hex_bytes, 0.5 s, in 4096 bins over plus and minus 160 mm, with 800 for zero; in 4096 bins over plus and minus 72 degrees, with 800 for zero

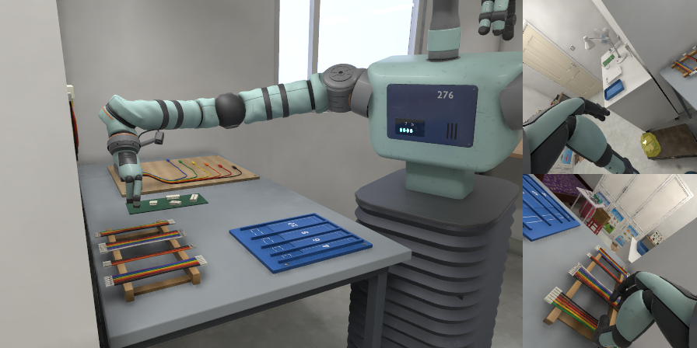R -254 260 724, 1 100 0, 33 -1 -94, 14, tips 14 20 90, 15 56 90, 5 37 61. L 289 -55 484, 0 100 0, 68 0 74, 81, tips 13 10 103, 18 -89 104, 3 -90 105. Base. Camera 330, 0 25 97, 100 0 0

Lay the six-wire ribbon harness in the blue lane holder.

7B67F2900802801743C938007ED8137F98358157FF80080D7FC8067FE800800800000800800800800800800800800800800800800
